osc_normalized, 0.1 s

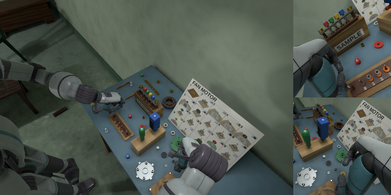R 535 -384 227, -30 7 -95, 76 62 -20, 15, tips 24 33 133, 26 83 135, 8 54 93. L 470 90 73, 6 1 -100, -100 -3 -6, 0, tips 24 -43 133, 27 -71 135, 9 -54 87. Base. Camera 286 -554 999, 32 53 -79, 84 -55 -2

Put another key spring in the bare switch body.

[0.000, 0.000, 0.000, 0.000, 0.000, 0.000, 0.74, 0.000, 0.000, 0.000, 0.000, 0.000, 0.000, 0.000, 0.000, 0.000, -0.033, -0.048, -0.038, -0.004, -0.007, 0.017, 0.99, 0.000, 0.000, 0.000, 0.000, 0.000, 0.000, 0.000, 0.000, 0.000, 0.000, 0.000, 0.000]
